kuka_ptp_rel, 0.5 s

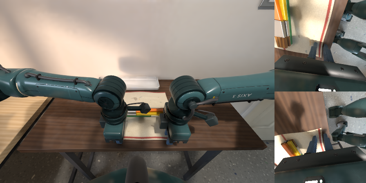R joints 93 39 -95 132 -91 86 3, 308 -110 13, 1 0 -100, -100 1 -1, 23. L joints 90 29 -92 127 87 -89 7, 311 61 13, 3 0 -100, -100 3 -3, 22. Torso joints 256. Base. Head 0 41. Camera 111 0 393, 76 0 -65, 0 -100 0

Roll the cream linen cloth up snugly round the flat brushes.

R: PTP_REL {A1 -0.06, A2 0.14, A3 0.25, A4 -1.44, A5 0.46, A6 -0.05, A7 -1.41}
R: GRIP(7.1)
L: PTP_REL {A1 0.15, A2 -0.23, A3 0.09, A4 -1.27, A5 0.06, A6 -0.18, A7 -1.23}
L: GRIP(6.3)
